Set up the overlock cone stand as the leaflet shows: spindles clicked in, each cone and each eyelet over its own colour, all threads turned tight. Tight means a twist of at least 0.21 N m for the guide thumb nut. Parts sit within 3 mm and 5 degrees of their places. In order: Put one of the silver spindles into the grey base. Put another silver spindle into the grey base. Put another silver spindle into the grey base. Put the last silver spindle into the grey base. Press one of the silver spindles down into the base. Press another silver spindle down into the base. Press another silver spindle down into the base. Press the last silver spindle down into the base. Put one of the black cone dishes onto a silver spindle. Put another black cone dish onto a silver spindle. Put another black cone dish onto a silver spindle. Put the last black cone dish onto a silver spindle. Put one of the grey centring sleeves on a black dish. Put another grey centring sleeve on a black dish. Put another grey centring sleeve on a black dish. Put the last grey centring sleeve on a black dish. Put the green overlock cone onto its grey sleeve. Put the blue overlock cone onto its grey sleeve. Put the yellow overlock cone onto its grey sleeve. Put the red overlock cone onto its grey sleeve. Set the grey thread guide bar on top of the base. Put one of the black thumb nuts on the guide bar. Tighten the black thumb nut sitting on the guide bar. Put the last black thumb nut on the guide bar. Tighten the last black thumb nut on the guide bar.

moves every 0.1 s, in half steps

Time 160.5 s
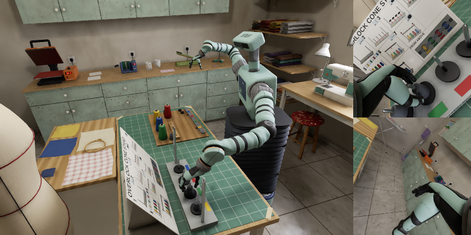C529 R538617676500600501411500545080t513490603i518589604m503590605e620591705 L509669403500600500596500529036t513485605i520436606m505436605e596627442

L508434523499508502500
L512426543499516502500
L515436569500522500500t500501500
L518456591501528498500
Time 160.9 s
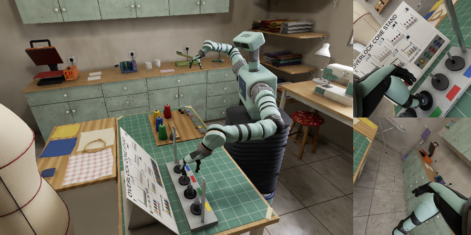C529 R538617676500600501411500545080t513490603i518589604m503590605e620591705 L511656415500600499599501516038t513486605i520435606m505436605e602619440

L521476603501534498500
L522490607502536501500
L521500604502536501500
L518504601502538499500
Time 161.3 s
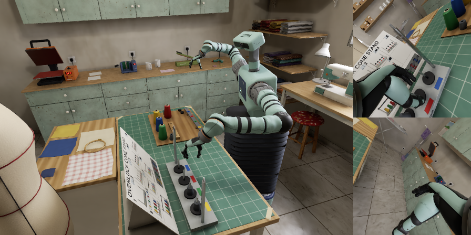C529 R538617676500600501411500545080t513490603i518589604m503590605e620591705 L514654438500600499599500489038t513486605i520435606m505436605e610616439

L510506599502538499500
L504506599502538501500
L498506598502538501500
L492506596502538501500
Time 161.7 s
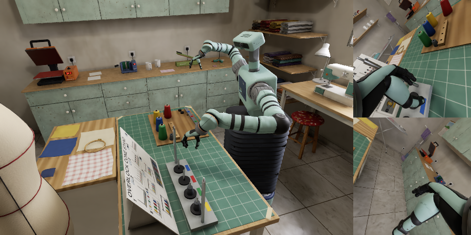C529 R538617676500600501411500545080t513490603i518589604m503590605e620591705 L514656456500600499594500465038t513486605i520435606m505436605e607618439

L486506594502538501500
L481506592502538501500
L472506594502538501500
L466506592502536501500
